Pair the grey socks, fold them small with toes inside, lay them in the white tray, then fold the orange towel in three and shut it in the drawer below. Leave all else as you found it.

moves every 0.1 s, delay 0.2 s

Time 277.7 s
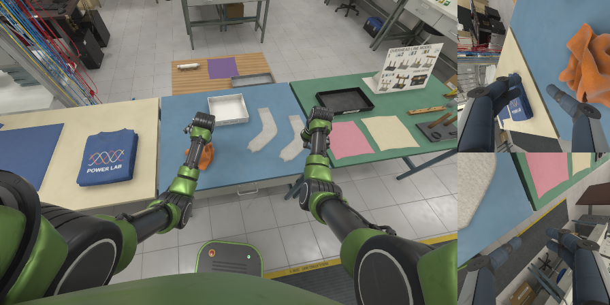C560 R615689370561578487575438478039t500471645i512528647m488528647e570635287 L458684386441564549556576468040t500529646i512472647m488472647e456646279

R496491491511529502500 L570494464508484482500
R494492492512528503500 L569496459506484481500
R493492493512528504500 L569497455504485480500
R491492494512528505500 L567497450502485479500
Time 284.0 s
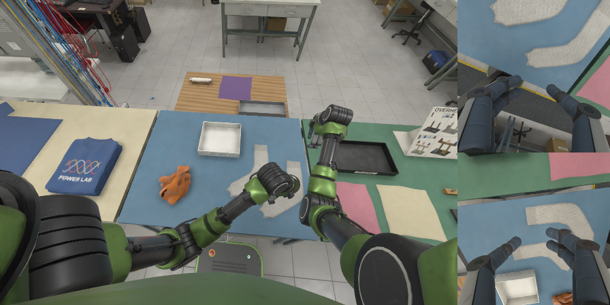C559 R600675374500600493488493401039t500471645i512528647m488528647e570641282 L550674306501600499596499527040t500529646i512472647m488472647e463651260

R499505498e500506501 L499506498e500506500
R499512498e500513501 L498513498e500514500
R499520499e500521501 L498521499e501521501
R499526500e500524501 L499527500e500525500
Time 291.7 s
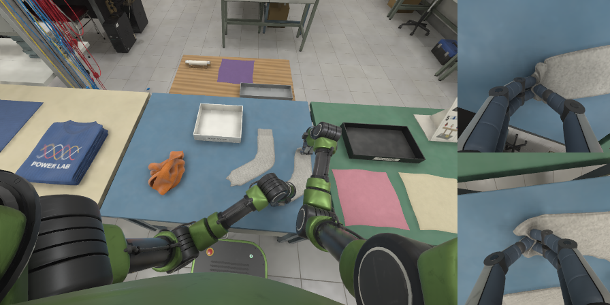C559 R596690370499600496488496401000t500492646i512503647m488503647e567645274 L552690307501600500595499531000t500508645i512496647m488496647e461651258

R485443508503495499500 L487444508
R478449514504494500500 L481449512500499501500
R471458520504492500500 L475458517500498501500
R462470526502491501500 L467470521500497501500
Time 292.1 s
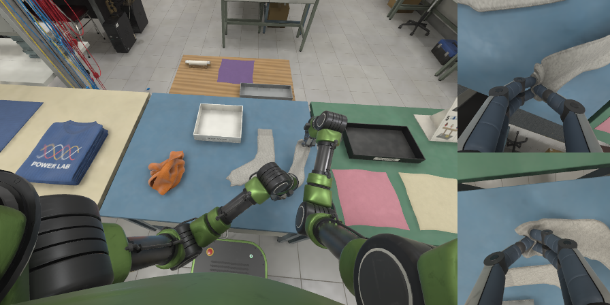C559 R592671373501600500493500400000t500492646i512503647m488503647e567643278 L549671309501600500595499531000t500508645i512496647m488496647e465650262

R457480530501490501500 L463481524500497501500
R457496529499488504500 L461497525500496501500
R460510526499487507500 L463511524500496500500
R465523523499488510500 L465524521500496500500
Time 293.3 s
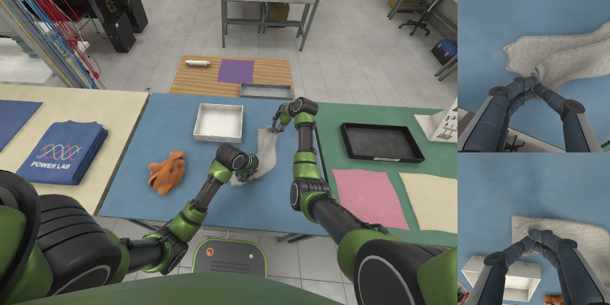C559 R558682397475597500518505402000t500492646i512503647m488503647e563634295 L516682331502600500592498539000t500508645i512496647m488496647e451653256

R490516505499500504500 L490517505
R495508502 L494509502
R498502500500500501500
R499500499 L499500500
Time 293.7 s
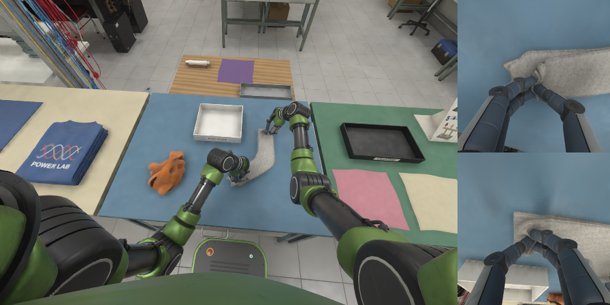C559 R553690400469595498518504402000t500492646i512503647m488503647e563631298 L511691334505600502592495539000t500508645i512496647m488496647e448653253

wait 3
R500499499
hold
L501499500
hold
hold
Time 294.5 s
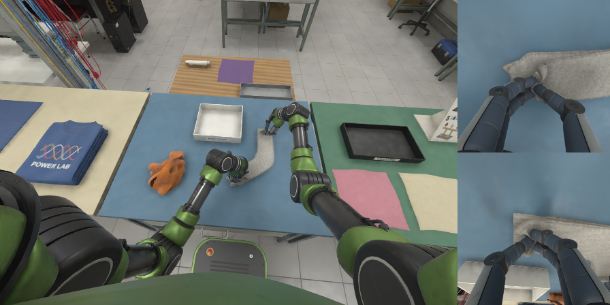C559 R553691400469595498518504402000t500492646i512503647m488503647e563631298 L511691334505600502592495539000t500508645i512496647m488496647e448653253

hold
L501493500
L503484502501499500500
L507472506502498499500
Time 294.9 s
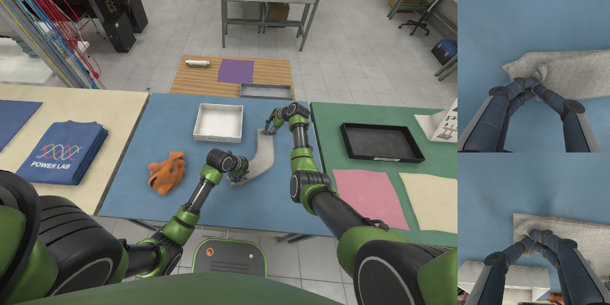C559 R553691400469595498518504402000t500492646i512503647m488503647e563631298 L511691334505600502592495539000t500508645i512496647m488496647e448653254

L511463510502497499500
L518458516502496499500
L524459522502496499500
L530466528502496499500
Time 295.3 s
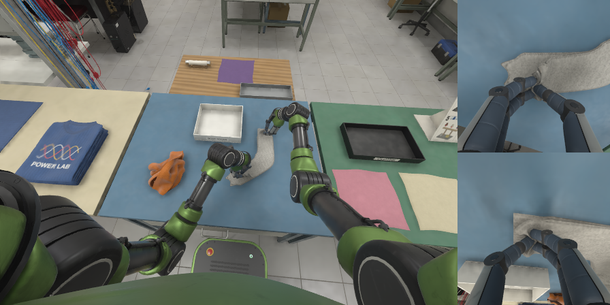C559 R553691400469595498518504402000t500492646i512503647m488503647e563631298 L515680338506600504591493542000t500508645i512496647m488496647e452652259

L534475532503496499500
L537487534503496499500
L538499535503495499500
L536510533503495498500
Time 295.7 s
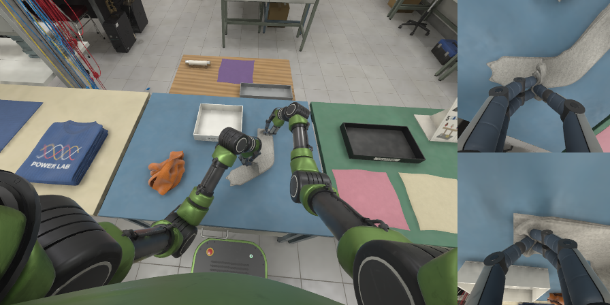C559 R553691400469595498518504402000t500492646i512503647m488503647e563631298 L526670348506600507588491546000t500508645i512496647m488496647e461649271

L533519530503496498500
L526526524503496498500
L520530518
L514532513501497499500
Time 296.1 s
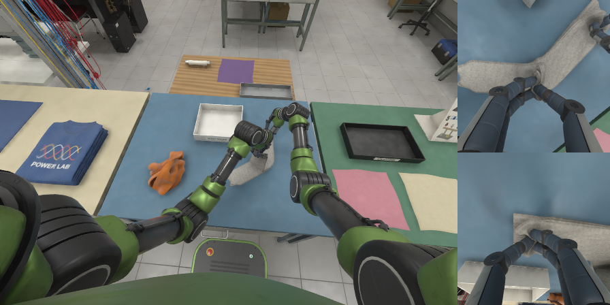C559 R553691400469595498518504402000t500492646i512503647m488503647e562631298 L538675360507599510586489550000t500508645i512496647m488496647e468645279

L509530509501497499500
L506524506
L504517504
L502509502
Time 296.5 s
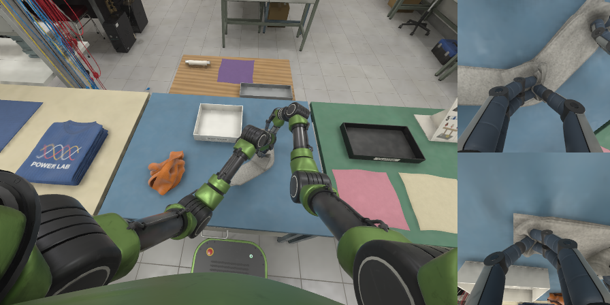C559 R553691400469595498518504402000t500492646i512503647m488503647e562631298 L543686364508599511584488553000t500508645i512496647m488496647e470644280

hold
hold
hold
hold
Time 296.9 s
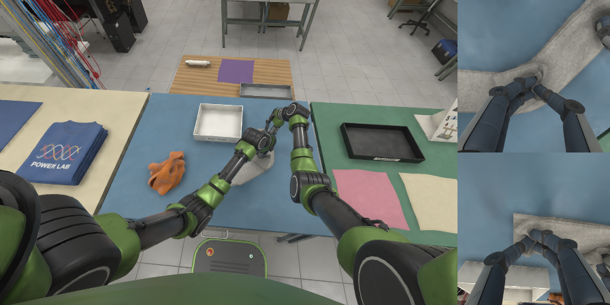C559 R553691400469595498518504402000t500492646i512503647m488503647e563631298 L543688364508599512584487553000t500508645i512496647m488496647e471644281

hold
Lt500475485i500520488m500520488
Lt500492494i500503495m500503495
Lt500513500i500484499m500483499
L500500499t500521501i500477500m500477500
Lt500525502i500475501m500475501
Lt500514501i500486501m500486501
Lt500504500i500495500m500495500
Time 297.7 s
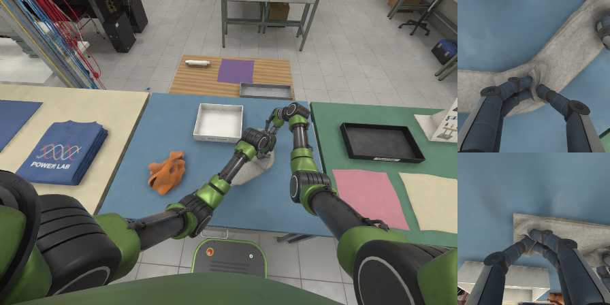C559 R553691400469595498518504402000t500492646i512503647m488503647e563631298 L544689364508599512584487553024t500521645i512480646m488481646e471644281

hold
L500499500i500501500
L501499500
L502499501
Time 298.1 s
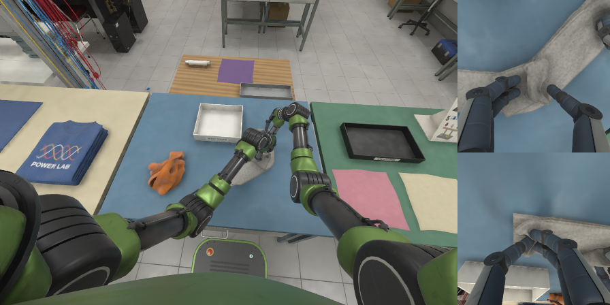C559 R553691400469595498518504402000t500492646i512503647m488503647e563631298 L544689364508599512584487553041t500530645i512471646m488472646e471644281

L502499501
L503499502
L503498502
L504498502
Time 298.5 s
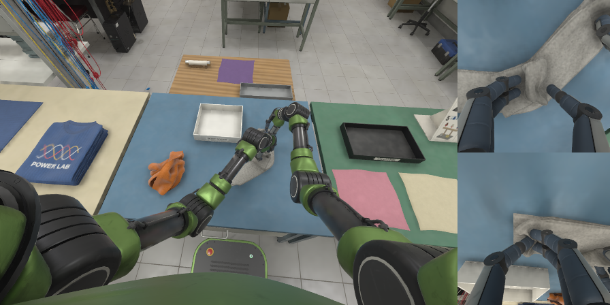C559 R553691400469595498518504402000t500492646i512503647m488503647e563631298 L544689365508599512584487553040t500529645i512472646m488472646e472643282

L504498502
L504497502
L504493502
L503485501
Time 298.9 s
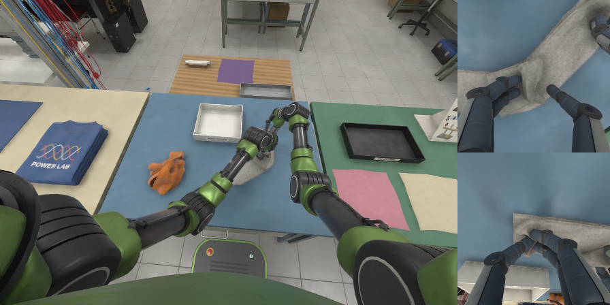C559 R553691400469595498518504402000t500492646i512503647m488503647e563631298 L546688366508599512584487553040t500529645i512472646m488472646e473642283

L502476500
L497470495499500500500
L490470487497500502500
L480475475495501503500
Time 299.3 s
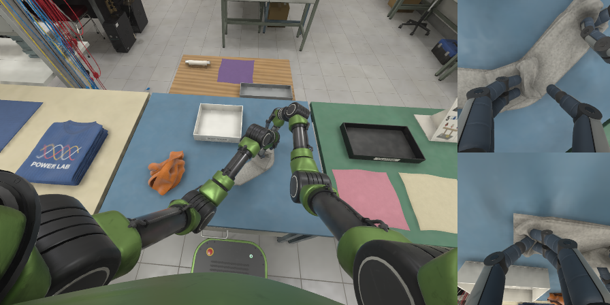C559 R553691400469595498518504402000t500492646i512503647m488503647e562631298 L547683367508599512584487553040t500529645i512472646m488472646e474642284

L471481463493502505500
L462489455493502505500
L456495453493502505500
L451502456
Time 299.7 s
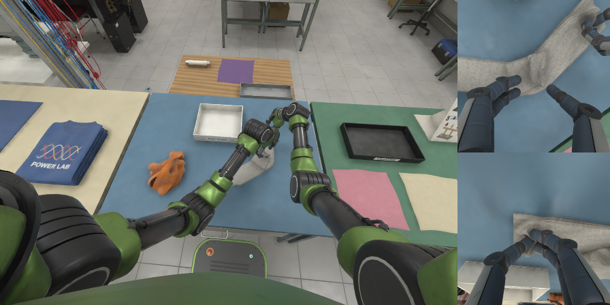C559 R552691400469595498518504402000t500492646i512503647m488503647e562631298 L540675358504600506585493553040t500529645i512472646m488472646e470645279

L447509460
L446514463498500501500
L447516466499500500500
L454514471
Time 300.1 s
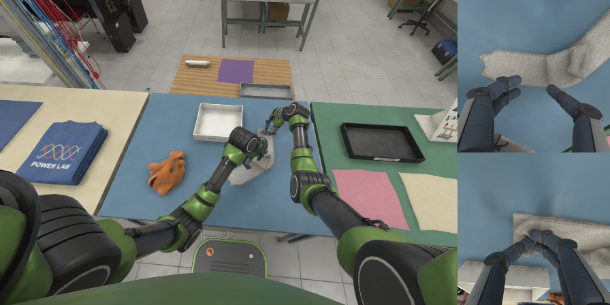C559 R553691400469595498518504402000t500492646i512503647m488503647e563631298 L521677341501600501586498552040t500529645i512472646m488472646e458651266

L464511478
L478507485
L489504493
hold
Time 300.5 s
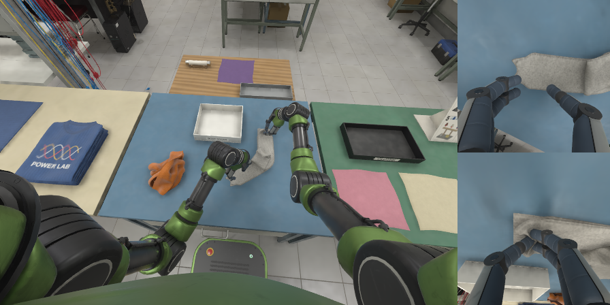C559 R553691400469595498518504402000t500492646i512503647m488503647e563631298 L508680334502600501586498552040t500529645i512472646m488472646e449653254

hold
hold
hold
L500502499
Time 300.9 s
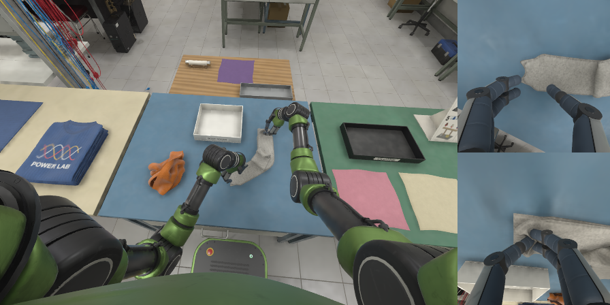C559 R553691400469595498518504402000t500492646i512503647m488503647e563631298 L507681333501600501586499552040t500529645i512472646m488472646e448653253

L500506499
L499513499
L499518499
L499521499
L499521499
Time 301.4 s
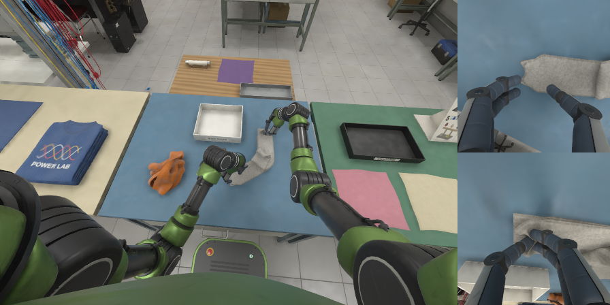C559 R553691400469595498518504402000t500492646i512503647m488503647e563631298 L507684333501600501586499552040t500529645i512472646m488472646e448653252

L499517499
L499512499
L500507499
hold
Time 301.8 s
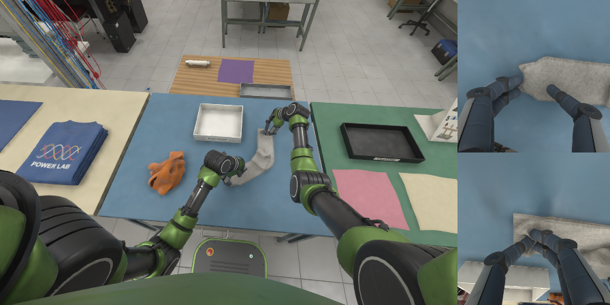C559 R553691400469595498518504402000t500492646i512503647m488503647e563631298 L506691333501600500586499552040t500529645i512472646m488472646e447653251

L500500499500501500500
hold
hold
hold
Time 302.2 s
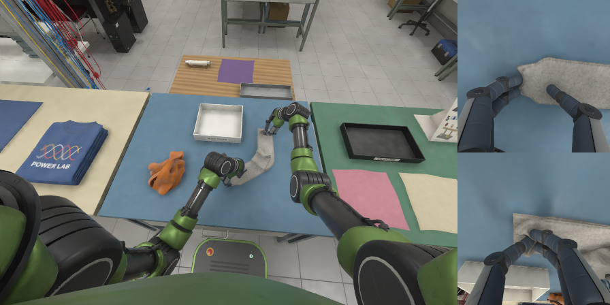C559 R553691400469595498518504402000t500492646i512503647m488503647e563631298 L506692333501600500586499551040t500529645i512472646m488472646e447653251

Lt500497500i500504500m500504500
L500501500t500496500
L502502501i500505500m500504500
L503503501t500496500i500504500m500504500
L503503501t500496500i500504500m500504500
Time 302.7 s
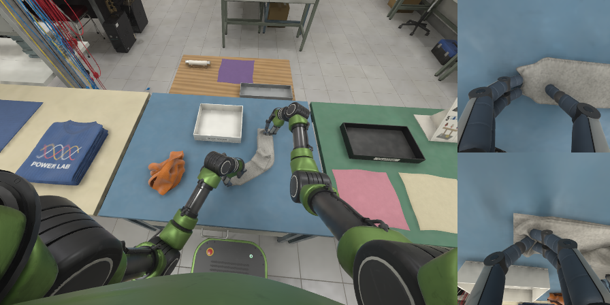C559 R553691400469595498518504402000t500492646i512503647m488503647e563631298 L507693333501600500586499551034t500526645i512476646m488475646e447653251

L503503501i500504500m500504500
L502503501t500497500i500504500m500504500
L502503501t500497501i500504501m500504501
L503503501t500497501i500504500
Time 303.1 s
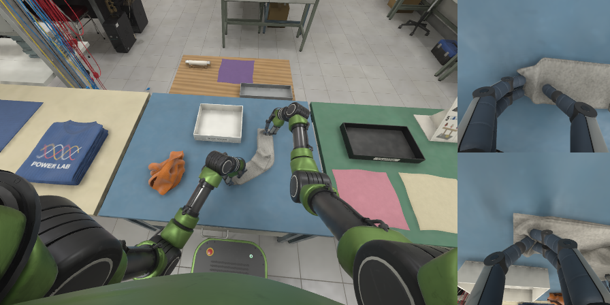C559 R553691400469595498518504402000t500492646i512503647m488503647e563631299 L508693334501600501586499551025t500521645i512480646m488479646e447653252

L503503501t500497501i500505500m500504501
L503503501t500496501i500506500m500504501
L503503500t500496501i500505500m500505500
L503503500t500496500i500505500m500505500
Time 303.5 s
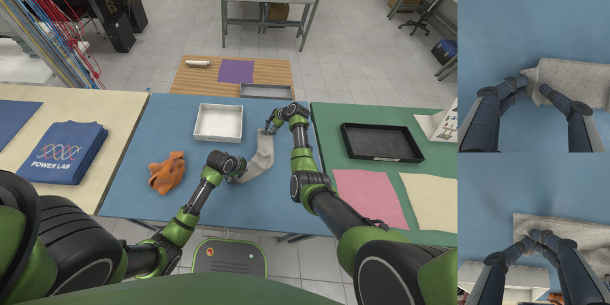C559 R553691400469595498518504402000t500492646i512503647m488503647e563631299 L509693335501600501586499551015t500516645i512485647m488484646e448653253

L502503500t500496500i500505500m500505500
L502502500t500496500i500505500m500505500
L501502500i500506500
L501503499t500496500i500506499m500504500
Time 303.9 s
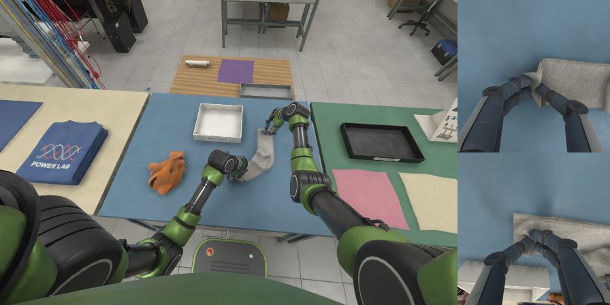C559 R553691400469595498518504402000t500492646i512503647m488503647e563631298 L510693335501600501586499551004t500511645i512491647m488489646e449653254

Li500506499m500505500
Lt500498500i500506499
Lt500501500i500507499m500505500
Lm500506500
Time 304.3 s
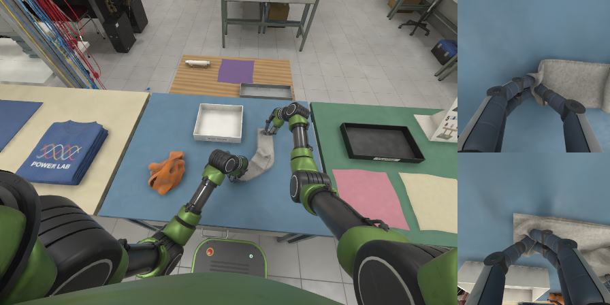C559 R553691400469595498518504402000t500492646i512503647m488503647e563631298 L510692336501600501586498551000t500510645i512494648m488493647e449653254

hold
Lt500494498i500506497m500504498
Lt500482492i500515492m500512493
L500502499t500472484i500523487m500520488
L500495500500499500500t500470481i500525485m500523486
L502486501
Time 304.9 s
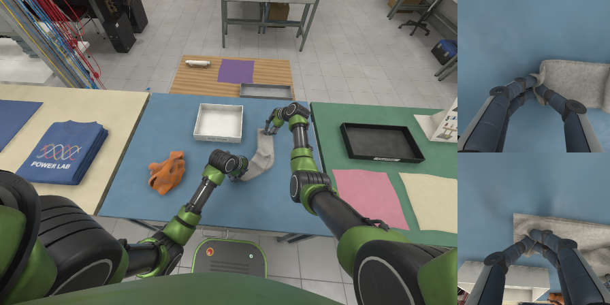C559 R553691400469595498518504402000t500492646i512503647m488503647e563631298 L510693335501600501586498551000t500510645i512497647m488497646e449653254

L506473504502498499500
L511462508503498498500m500522487
L517457514503497498500
L522458519503496498500
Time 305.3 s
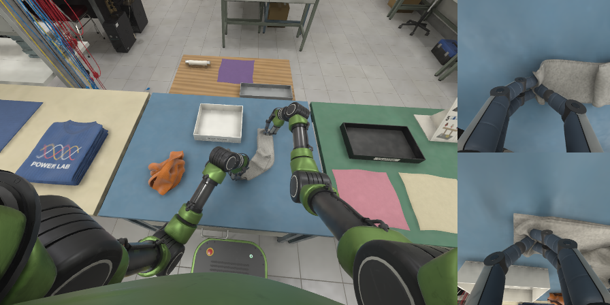C559 R553691400469595498518504402000t500492646i512503647m488503647e563631298 L512685337502600502585497553000t500509645i512497647m488497646e450653256

L528465524503496498500
L533473528503496498500
L537484531503496498500
L538493533503496497500
